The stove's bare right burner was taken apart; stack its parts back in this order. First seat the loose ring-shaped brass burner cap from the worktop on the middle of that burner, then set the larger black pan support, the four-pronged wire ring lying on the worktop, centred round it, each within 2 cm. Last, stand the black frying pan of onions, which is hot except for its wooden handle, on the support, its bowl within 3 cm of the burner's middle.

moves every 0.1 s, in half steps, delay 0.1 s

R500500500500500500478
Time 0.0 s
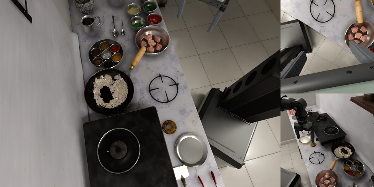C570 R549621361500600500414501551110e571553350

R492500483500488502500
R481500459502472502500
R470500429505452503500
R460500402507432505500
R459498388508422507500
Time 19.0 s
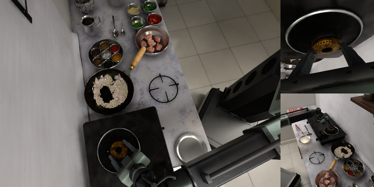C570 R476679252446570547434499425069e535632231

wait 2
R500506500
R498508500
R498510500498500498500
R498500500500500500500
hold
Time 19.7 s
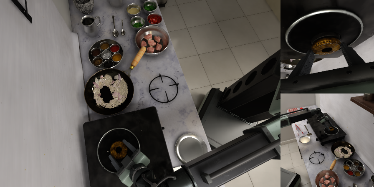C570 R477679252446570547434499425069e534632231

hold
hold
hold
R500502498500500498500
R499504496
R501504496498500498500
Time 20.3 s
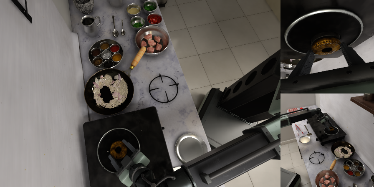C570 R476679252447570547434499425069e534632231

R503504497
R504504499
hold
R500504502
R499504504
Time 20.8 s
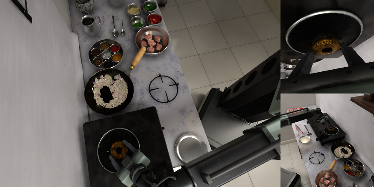C570 R477679252446570547434499425069e535632231

hold
R497504503
R494504501
hold
R498504498
hold
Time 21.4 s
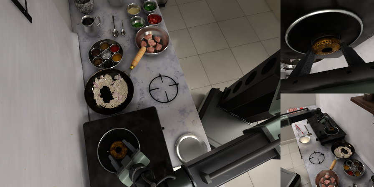C570 R476679252447571547434499425069e534632231

R500504500
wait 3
R500506500
R500508500
R500512500
R498500500500500500500e500498500
hold
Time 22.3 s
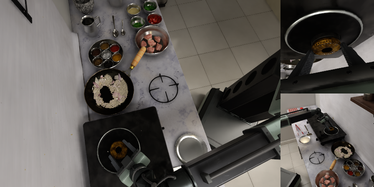C570 R476679252446570546434498425069e535633231

hold
R502498500
hold
hold
R500502498500500498500
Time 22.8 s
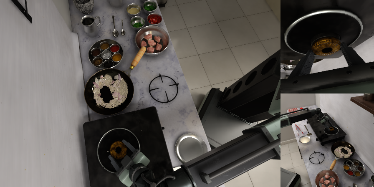C570 R476679252446571546434499425069e534632231

R497504497
R502504498498500498500
hold
R504504501
hold
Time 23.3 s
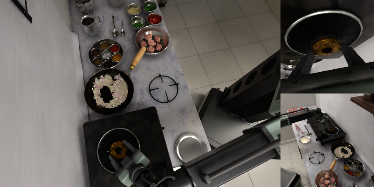C570 R476680252447571546434499425069e534632231

R501504504
R499504504
R497504505
R495504505
R493504504
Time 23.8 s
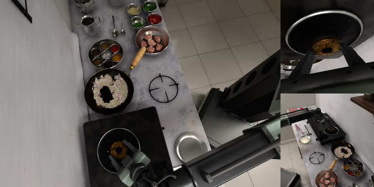C570 R477679252446571546434498425069e535632232

R496504499
R500500498
R503498497
R502498500
hold
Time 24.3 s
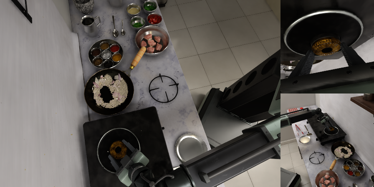C570 R476680252447572546434499425069e534632232

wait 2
R502500500
R500502500
R500506500e500506500
R500508500e500510500
R500498500e502498500
hold
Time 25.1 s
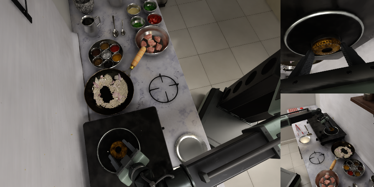C570 R476681252447571546434499425069e534633232

hold
hold
hold
R500500500500500500517
hold
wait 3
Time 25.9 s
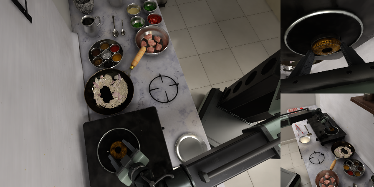C570 R476680252447572546434499425069e534632232

hold
R504490499503500503500
R511464502514502515500
R521446520521504522500
R531450559518510519500
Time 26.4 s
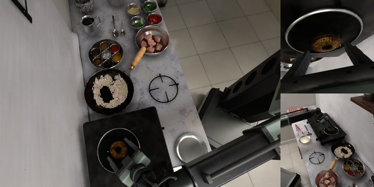C570 R477677252444567549433498426086e537632230

R539464594513516514500
R543480612508520507500
R545492611502520502494
R547498613502520500500
R551498612502520498500
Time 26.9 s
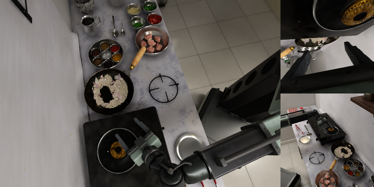C570 R487670276445556563424498435086e546632243

R554500609500522498500
R558500606500522500500
R563500603500522498500
R567502600500520498500
R570502597500522498500
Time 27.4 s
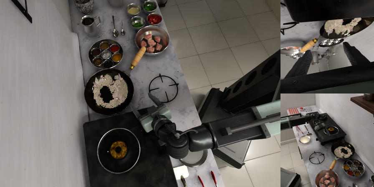C570 R502670305459556572413499451080e553632264

R574502596500522498500
R577504592498522498500
R577506582498522498500
R567504565498518498500
R551504548498514498500
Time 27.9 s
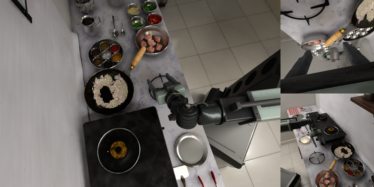C570 R521671331474558577405499469080e563632282

R538502533500510498500
R523502520500506498500
hold
hold
hold
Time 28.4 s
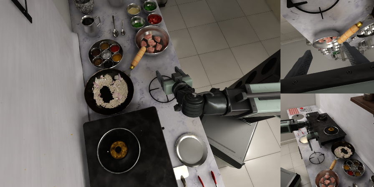C570 R530672339481559578403500476080e568632288

hold
hold
R500506500
R500518500e500518500
R500534500e500532500
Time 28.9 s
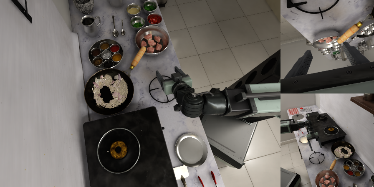C570 R530672339481559578403500476080e567633288

R500546500e500542502
R500556500e499546504
R500558500e499544504
R500554500e499544504
R500548500e500544502
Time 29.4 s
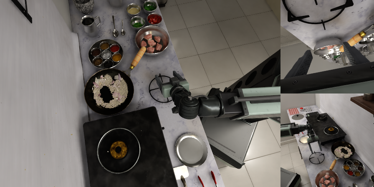C570 R530684339481560577403500476080e567644289

R500548500e500544500
R500548500e500544500
R500546500e500544500
R500538500e501544496
R500522500e501528496
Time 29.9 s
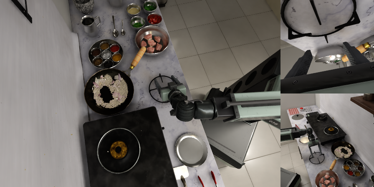C570 R530696339481560578403500476080e567656289

hold
hold
R499504506496500499500
R497512513494500499500
R494514518491500498500
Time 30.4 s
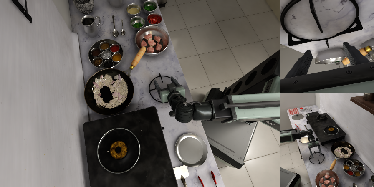C570 R530700339481560578403500476080e567660289

R493516516491500498500
R494518518491500498500
R494518520489500498460
R494516518491500498460
R495514515491500498460
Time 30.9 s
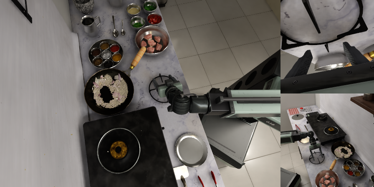C570 R528704344482566573403500476080e565660296

R497510513494500499500
R498506511496500499460
R499504506498500498490
R501504504498500498460
R500502502498500500500
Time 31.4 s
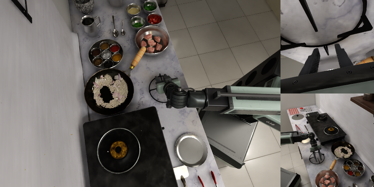C570 R527707347483570569403500476034e563660300

R500500500
hold
hold
hold
R500496500
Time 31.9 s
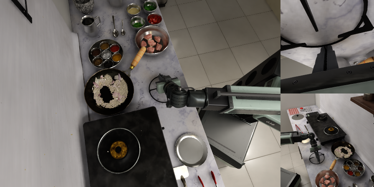C570 R527707348483570569403500476003e563660301

R500488500e498486500
R500474500e498474500
R500460500e500462498
R500448498e499456496
R500440498e500456492
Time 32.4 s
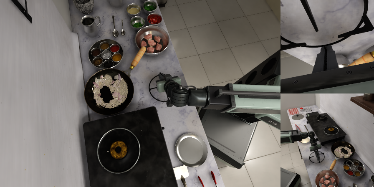C570 R527702348483570569403500476003e563654301

R500446500e501456496
R502448500e500456500
R502450500e500456500
R500448500e500456498
R500450500e498456500
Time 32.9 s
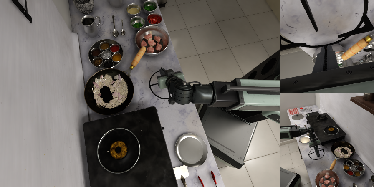C570 R527688347483569570403500476003e564642300

R500452500e498456500
R500450500e500456500
R500450500e500456500
R500456500e498456502
R500470500e497462505
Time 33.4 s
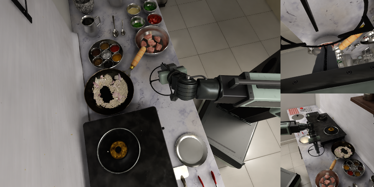C570 R527676348483569570403500476003e563629300

R500486500
hold
hold
hold
hold
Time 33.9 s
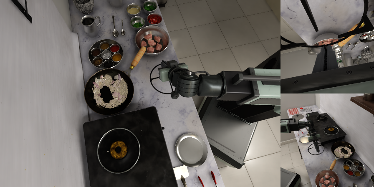C570 R527672348483570569403500476003e563625301

R482500475498496498500
R462500447498492498500
R440500421500486500500
R426500405500482500500
R421502398500480500500
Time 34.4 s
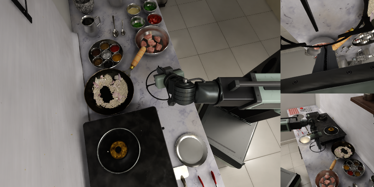C570 R520671338480571568404501471003e558624293

R418502395498480500500
R420502395498480502500
R420502395498480502500
R420502395498480500500
R420502397500480500500
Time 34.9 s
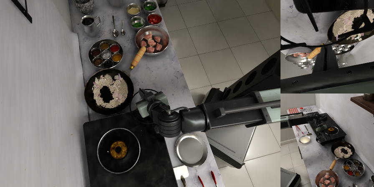C570 R499671309468571563411500454003e544624272

R422500396500480500500
R422500394498480500500
R422502394498480500500
R425502398498480500500
R436500412498484500500
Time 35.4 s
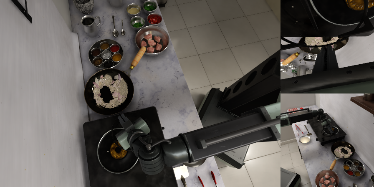C570 R478672281457571557420501439003e530624250

R450500429500488500500
R465500452500490500500
R477500468
R489500486498496500500
hold
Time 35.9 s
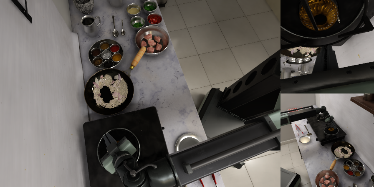C570 R465671263452571552427501432003e521624238

hold
hold
hold
hold
R500506500e500508498
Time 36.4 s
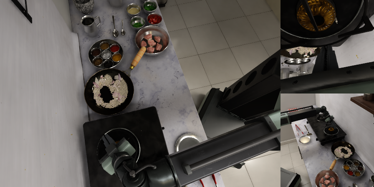C570 R465672263451571551428500431003e521624238

R500518500e500522498
R502534500e500532500
R502540500e500542500
R500536500e502540498
R500522500e500526498
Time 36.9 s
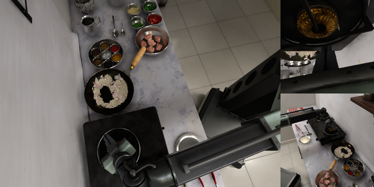C570 R465678263451571551428500431003e521630238

Re500510500
hold
hold
hold
R500502500500500500523
hold
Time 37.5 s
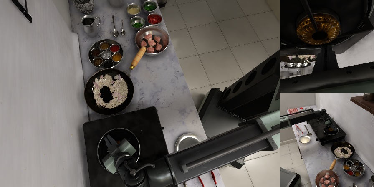C570 R465680263451571551428500431003e521633238

hold
hold
hold
hold
R500496500502500502500
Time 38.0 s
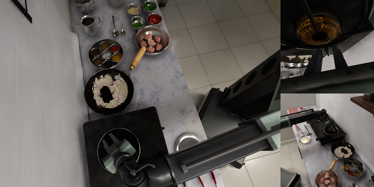C570 R465680263451571551428500431026e521633238

R500478502508500510500
R500458508515502521500
R496442529513506532500
R488440556503510540500
R480452588487512544500
